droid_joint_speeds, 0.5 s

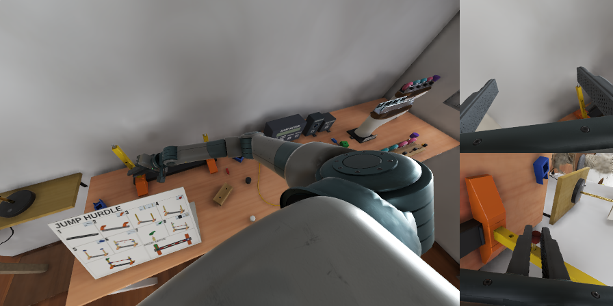R joints 49 18 -76 85 -139 26 -85, 680 137 135, 46 74 -50, 16 48 86, 14. L joints 0 54 60 123 -74 76 -23, 455 493 616, 83 -54 -13, -55 -82 -16, 128. Torso joints 825. Base. Head -34 53. Camera 116 -39 782, 50 -34 -80, -56 -83 0

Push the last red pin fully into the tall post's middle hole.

[0.07, -0.01, -0.06, -0.10, 0.13, -0.08, -0.07, 1.00, 0.00, 0.00, 0.00, 0.00, 0.00, 0.00, 0.00, 0.00, 0.000, 0.000, 0.000, 0.000, 0.00, 0.00]
